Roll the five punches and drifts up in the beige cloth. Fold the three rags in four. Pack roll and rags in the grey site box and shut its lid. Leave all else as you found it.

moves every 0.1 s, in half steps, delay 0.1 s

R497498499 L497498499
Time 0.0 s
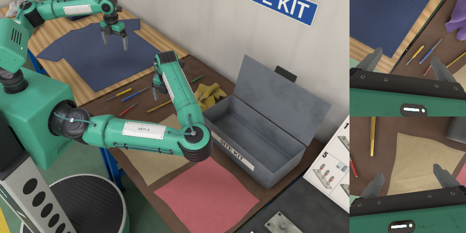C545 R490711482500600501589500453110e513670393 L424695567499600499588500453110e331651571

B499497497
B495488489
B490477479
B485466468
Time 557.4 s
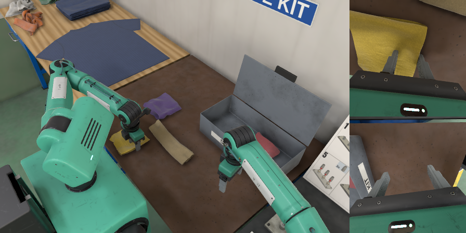C545 R544713386500600500433500426085e579664300 L452748452496600505562507422042e376684500

L495502504
L495502504500500500494
L495502504
L495504504500500500494
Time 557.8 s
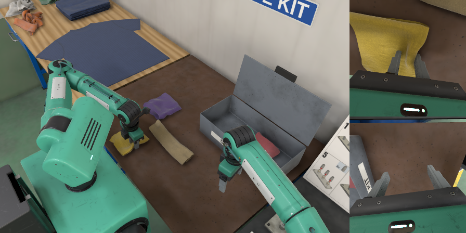C545 R544713386500600500433500426085e579664300 L451748453496600506562507422029e375684500

L495504504
L493502505500500500492
hold
L494504502500500500494
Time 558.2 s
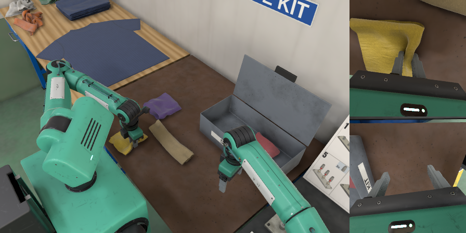C545 R544713386500600500433500426085e579664300 L450748454496600506562507422018e373684499

L495504504
L493504505500500500493
L492504507500500500493
L490504508500500500494
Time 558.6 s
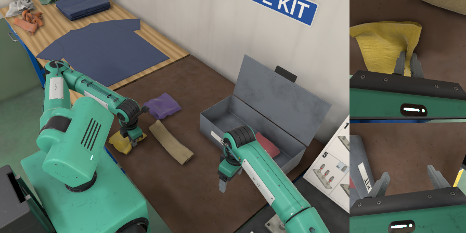C545 R544713386500600500433500426085e579664300 L449748455496600506561507421013e372684499

L493504505500498500494
L496502501500498500494
L498504501500500500500
L498504501
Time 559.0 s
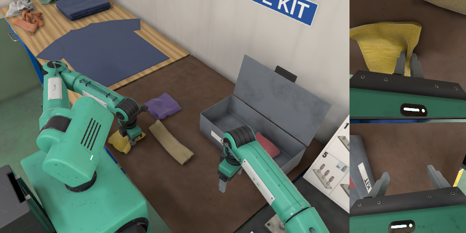C545 R544713386500600500433500426085e579664300 L448747456496600506562507421012e370683498

hold
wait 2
L496494501
L495482504499500498500
L495468509497500499500
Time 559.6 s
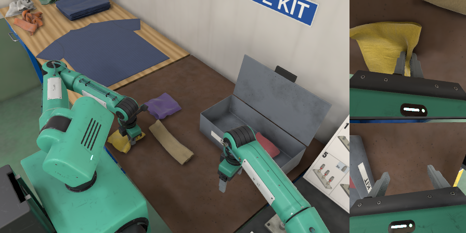C545 R544713386500600500433500426085e579664300 L448746457496600505562506421012e368683498

L494456511497500499500
L494450511497500499500
R499498498 L494448511499500498500
L497452510499500498500
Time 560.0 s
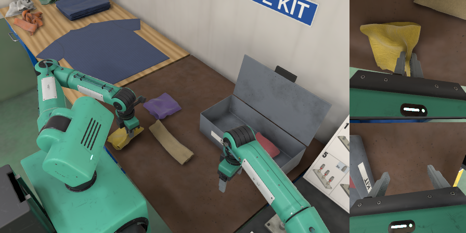C545 R544713386500600500433500426085e579664300 L447735460498600503561504421012e363680496

L500454511497500499500
L505452513497500499500
L508452514
L510448515
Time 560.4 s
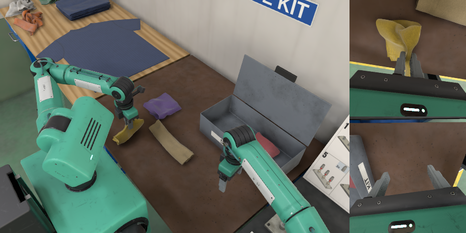C545 R544713386500600500433500426085e579664300 L448726462499600502562502421012e362678495

L513448516499500498500
L514450518
L513454516497500499500
L514460514e515484505
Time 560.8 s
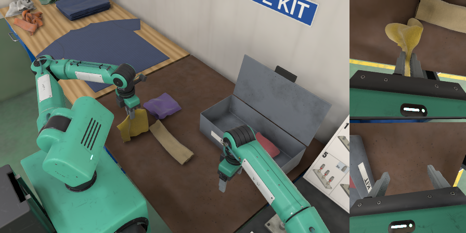C545 R544713386500600500433500426085e579664300 L451715467500600501562501421012e364676496

L511466513
L507474508
L504484505
hold
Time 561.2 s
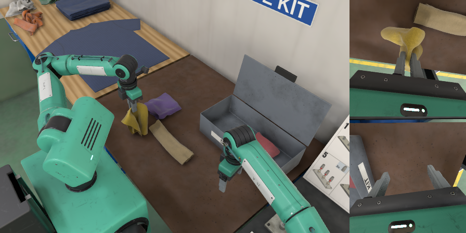C545 R544713386500600500433500426085e579664300 L453709469500600500562500421012e366673497

hold
hold
hold
hold
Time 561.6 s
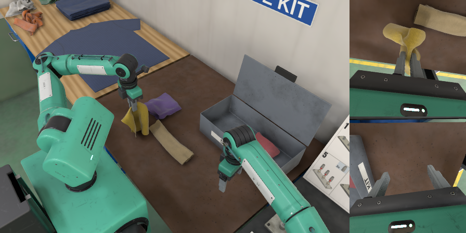C545 R544713386500600500433500426085e579664300 L453708470500600500562500421012e367673497

hold
hold
hold
hold
